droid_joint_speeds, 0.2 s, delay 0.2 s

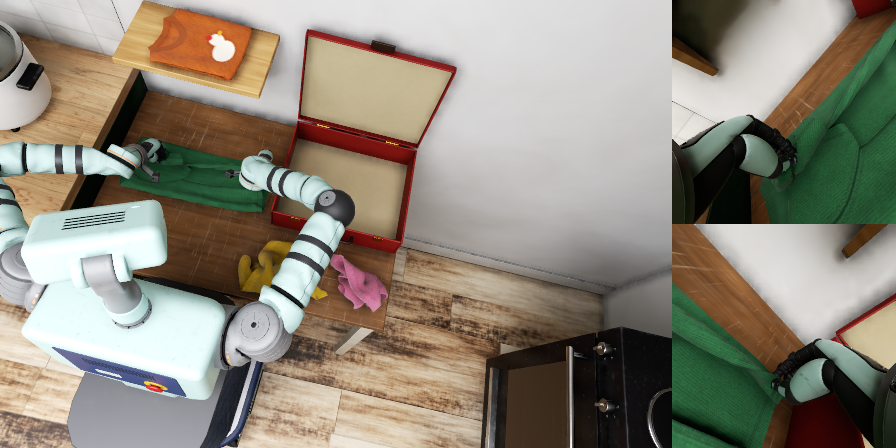R joints 98 40 -104 92 -152 64 -99, 598 -74 838, 7 0 -100, 100 0 7, 0, tips 15 38 102, 19 48 105, 4 44 104. L joints 72 71 -78 119 52 -71 104, 529 225 856, 11 0 -99, -99 0 -11, 0, tips 16 -39 102, 20 -48 106, 5 -44 104. Torso joints 211. Base. Camera -40 -299 2036, 40 -2 -92, 23 -97 12

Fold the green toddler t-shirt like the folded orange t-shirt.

[-0.01, -0.01, 0.00, -0.01, 0.05, -0.01, -0.03, 1.00, 0.000, 0.000, 0.000, 0.000, 0.000, 0.000, 0.000, 0.000, 0.000, -0.03, -0.02, -0.02, -0.01, 0.01, 0.00, -0.01, 1.00, 0.000, 0.000, 0.000, 0.000, 0.000, 0.000, 0.000, 0.000, 0.000, 0.000, 0.000, 0.000, 0.00]
